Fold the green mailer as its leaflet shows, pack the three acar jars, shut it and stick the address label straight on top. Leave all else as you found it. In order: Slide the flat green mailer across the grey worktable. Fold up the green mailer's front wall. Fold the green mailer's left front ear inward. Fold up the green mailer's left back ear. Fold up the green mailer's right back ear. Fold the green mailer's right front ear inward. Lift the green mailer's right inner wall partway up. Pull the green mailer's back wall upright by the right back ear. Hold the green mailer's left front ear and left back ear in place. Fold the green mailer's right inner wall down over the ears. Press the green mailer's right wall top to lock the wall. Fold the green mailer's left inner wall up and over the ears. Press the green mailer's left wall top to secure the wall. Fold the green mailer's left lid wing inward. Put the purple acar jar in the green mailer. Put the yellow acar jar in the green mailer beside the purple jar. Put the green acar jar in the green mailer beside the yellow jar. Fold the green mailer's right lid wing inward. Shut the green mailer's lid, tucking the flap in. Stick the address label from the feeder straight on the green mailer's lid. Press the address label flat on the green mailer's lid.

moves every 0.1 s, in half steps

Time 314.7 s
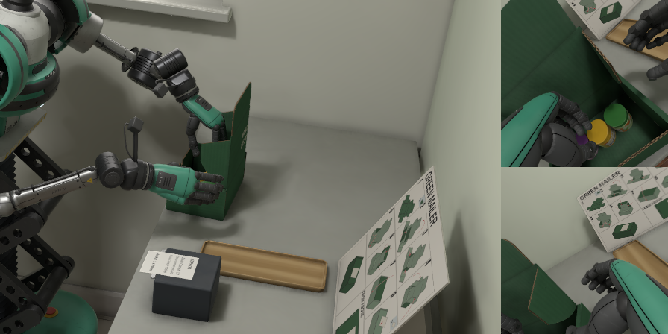C527 R496711655552532579585495447065t515507624i521587625m504587625r488588622l472590609e371721610 L494715692501600500405501530017t515469624i521437625m504438625r488437622l472435609e453700777

R484526516522526487500 L488436492t500506500i500494500m500494500r500494500l500494500
R484524516520526486500t500497500i500502500m500503500r500502500 L493430489501498498500t500503500i500497500m500497500r500497500l500498500
R486524520519526487500i500502500l500501500 L496428486t500507500i500493500m500493500r500494500l500494500
R489524522520526488500t500498500i500502500m500502500r500502500l500502499 L499428486500500497500t500502500i500498500m500497500r500498500l500498500
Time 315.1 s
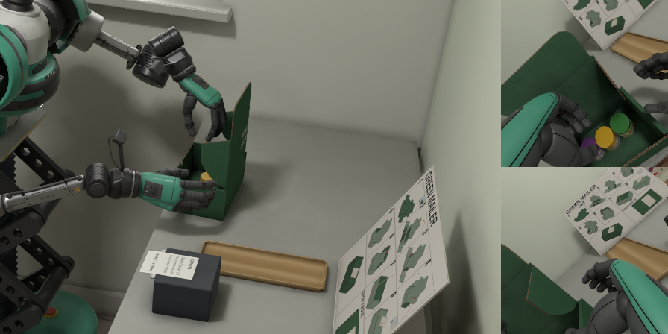C527 R493716658568515572573496431071t515504624i521589625m504590625r488590622l473592608e361733634 L492701690502600500404502529028t515475624i521432626m504432625r488431622l472429609e456695772

R495522527519524490500i500502500 L499428486t500507500i500493500m500493500r500493500l501493500
R503518531515520492500 L499428486498500499500t500502500i500498500m500498500r500498500l501497500e520454473
R516512534508512494500 L499428486498498499500t500507500i500493500m500493500r500493500l500493500e523438483
R523510535504504495500l499503499 L499426486t500503500i500498500m500498500r500498500l500498500e522422492
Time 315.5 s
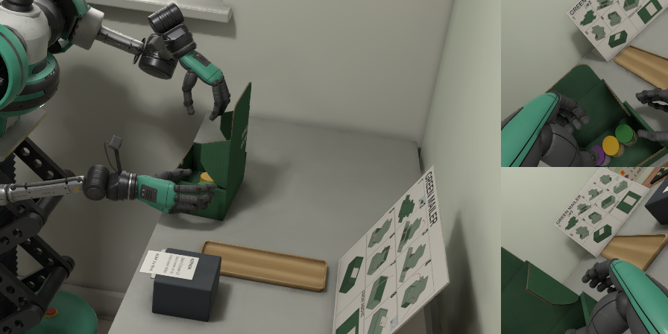C527 R494719663578503562562500422073t514503624i521591625m504591625r488591622l473590609e359736657 L492686687503600499404503529039t515480624i521426626m504426625r488425622l473423609e460685767

R517512523 L497426485500500497500t500507500i500493500m500493500r500493500l500494500e518414497
R506516508 L497428485500500497500t500502500i500498500m500498500r500498500l500498500e514414499
R500516500 L499430486t500507500i500493500m500494500r500493500l500493500e508414499
R500514500 L500432487498498499500t500502500i500498500m500498500r500498500l500498500e503418500
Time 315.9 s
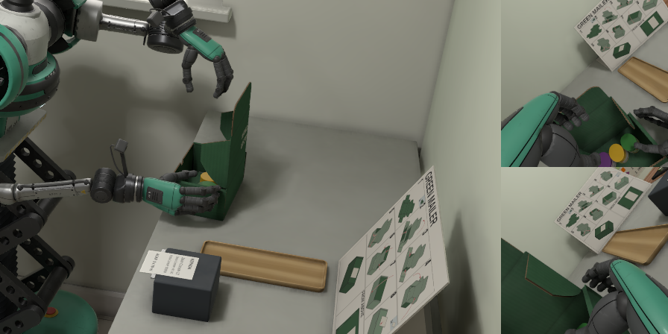C527 R497722666578502562562499422074t516503624i521591625m504591625r488591622l473592608e361736659 L492671684505600499404505528051t515486624i522420626m504420625r487420622l472417609e464667766

R500512500 L505442488t500507500i499494500m500493500r500493500l500494500e498428499
L512456489498500499500t501502500i499498500m500498500r500498500l500499500e497446497
R500508500 L523470488t501507500i500493500m500494500r500493500l500494499e497462495
R500506500500502500500t496499500 L534482487498500499500t500503500i500498500m500498500r500498500l500498500e497472495
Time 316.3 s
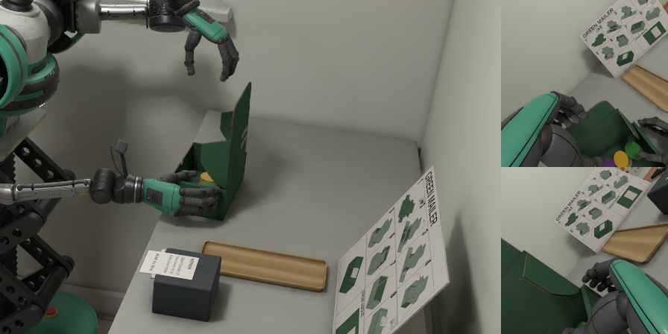C527 R497722666578503562562500422073t518503624i521591625m504591625r488591622l473592608e361736659 L494662682506600498404506528062t515491624i521414626m504415625r487414622l472412609e463655765

Rt495499500 L551496486t500508500i500493500m500493500r500493500l500495499e496476492
Rt494499500 L568506484t500503500i500497500m500497500r500498500l500498499e496476489
Rt494500500 L580512483t500507500i500493500m500493500r500493500l500494498e497484482
L585516483t500503500i500497500m500497500r500497500l500497499e499498470
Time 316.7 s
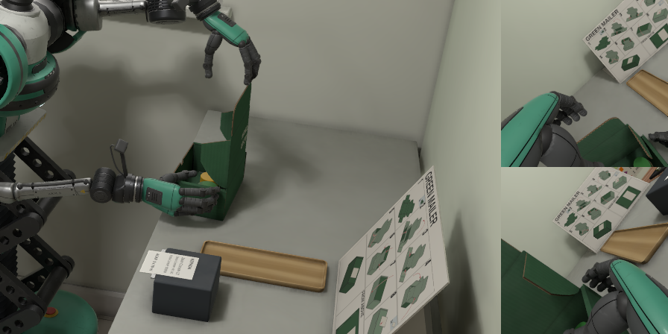C527 R496722666579503562562500421075t516502625i521591625m504591625r488591622l473592608e361736661 L507662679506600499404506527075t515498624i521408626m504408625r487408622l472407608e462650762

Rt495501499 L588518483t500505500i500496500m500495500r500495500l500496498e497502466
Rt495501499 L586518481500498497500
Rt495501499 L577514484
R500508500 L561514486
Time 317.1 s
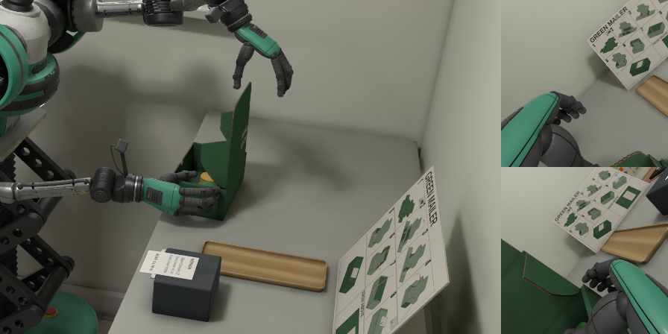C527 R497722666579503562562501421073t516503624i521591625m504591625r488591622l473592608e361736661 L524665675506600499404506527084t515503624i521404626m504404625r487403622l473406607e461650753

L542520491
Rt494500500 L524530497498500499500
Rt494499500 L506548500
L499556502
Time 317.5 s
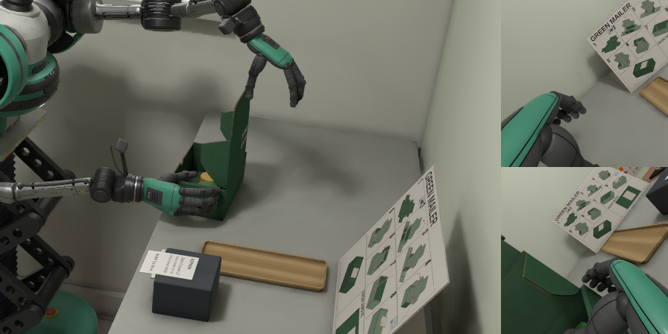C527 R497722666579503562562501421074t515502625i521591625m504591625r488591622l473592608e361736661 L529671674507600498404507527084t515503624i521404626m504404625r487403622l473406607e461653751

L497540500
L500514500
hold
Rt495501499
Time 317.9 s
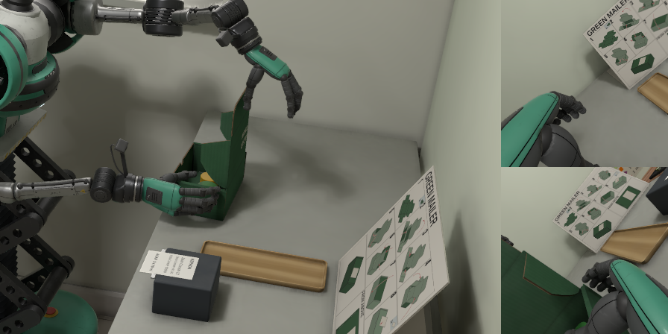C527 R497722666579503562562501421075t515502625i521591625m504591625r488591622l473592608e361736661 L529676674507600498404507527084t515503624i521404626m504404625r487403622l473406607e462656753

L500500500
hold
L483502504500500497500
L458502509500500494500e506506542
L440504515498500493500e507508553
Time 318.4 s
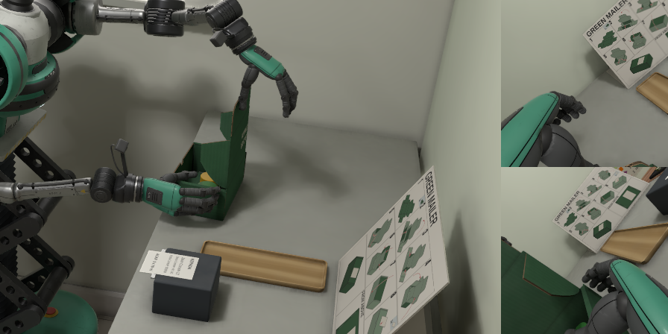C527 R497722666579503562562501421074t515503624i521591625m504591625r488591622l473592608e361736661 L525676675509600498404509527084t515503624i521404626m504404625r487403622l473406607e463657757

L435502515498500493500
L433506514498500493500
L434510513498500493500
L437516512499500492500
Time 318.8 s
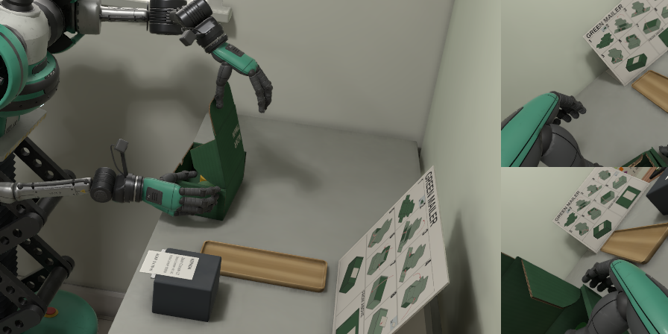C527 R497722666579503562562501421074t515502624i521591625m504591625r488591622l473592608e361736661 L512677678515599496405516526082t515501625i521404626m504404625r487403622l473406607e463660767

L439520514499502492500
L440522512499502492500t500503499
L444524513498500493500e498510527
Rt496500500 L453524510498500493500t499504499e498506521
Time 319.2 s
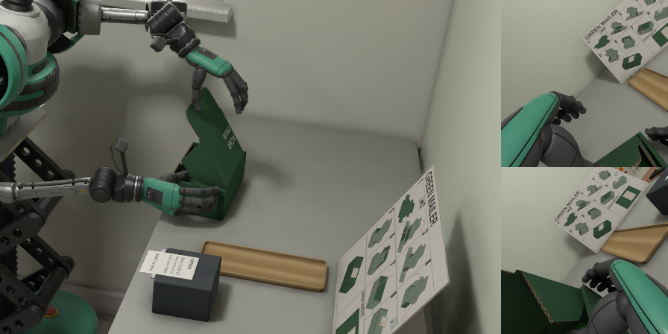C527 R497722666579503562562501421074t515502624i521591625m504591625r488591622l473592608e361736661 L499682681522597494406522527082t515500625i521404626m504404625r487403622l473406607e463663773

L464522506500500494500t500505500
L471524504498500496500t500505500
L475526505500500497500t500504499
L478530505500500497500t500504499
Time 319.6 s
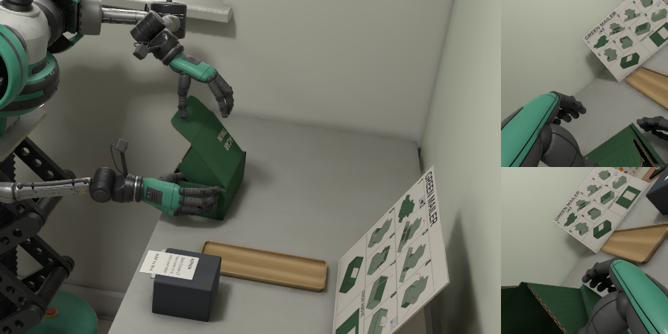C527 R496722666579503562562501421076t514501624i521591625m504591625r488591622l473592608e361736661 L493686682526596493407527526083t515502625i521404626m504404625r487403622l473406607e463665776

Rt497502500 L483536504500500497500
L489540501498500496500t500505499
Rt497503501 L494542500500500494500t500505499
Rt498504501 L500542500
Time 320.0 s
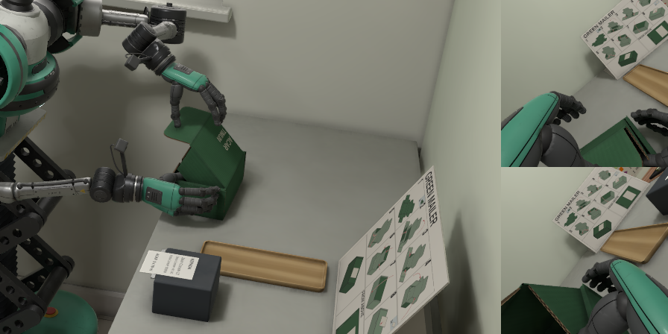C527 R496722666579503562562501421076t514500624i521591625m504591625r488591622l473592608e361736661 L490693683529595492408530526083t515502625i521404626m504404625r487403622l473406607e462669778

L504542498500500497500t501506499
Rt498505500 L507532498
L504518498
hold
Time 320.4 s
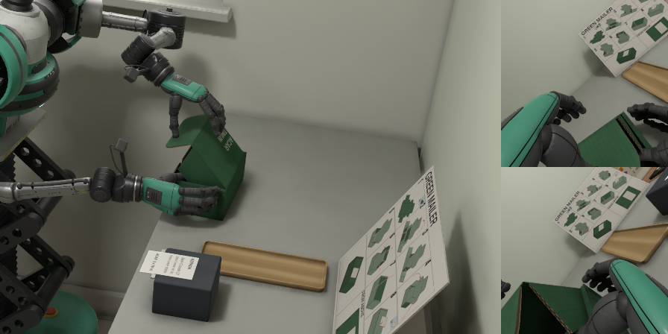C527 R496722666579503562562500421074t514503625i521591625m504591625r488591622l473592608e361736661 L490698682529595491408531526087t515506624i521404626m504404625r487403622l473406607e462671778

L503506500t501501500
Rt498503500 Lt501500500i500499500r500499500l499500500
L506510500t500494501i500503500m500504500r500504500e500496500
Rt498502499 L508516499t500493501r500504499
